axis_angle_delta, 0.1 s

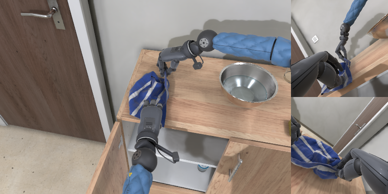R 654 -536 847, 17 4 -98, 96 22 18, 0, tips 16 41 124, 24 52 125, 6 50 125, -13 47 121. L 592 -362 825, 31 -66 -69, -30 62 -73, 15, tips 18 -31 123, 25 -63 125, 6 -62 124, -14 -63 121. Camera 339 95 1513, 36 -55 -75, -85 -52 -2

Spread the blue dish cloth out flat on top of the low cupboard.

right position: 2.9 1.2 0.6; rotation: 0.39 -0.75 -0.54 1.8; gripper: 0.0; thumb: 0.6 3.4 -1.7; index: -0.2 -2.3 -1.1; middle: 0.0 -1.1 -0.5; ring: 0.0 0.0 0.0
left position: 2.5 1.0 -0.4; rotation: 0.29 0.01 0.96 2.6; gripper: 2.5; thumb: -0.4 1.0 0.1; index: 0.0 0.0 0.0; middle: 0.0 0.0 0.0; ring: 0.0 0.0 0.0
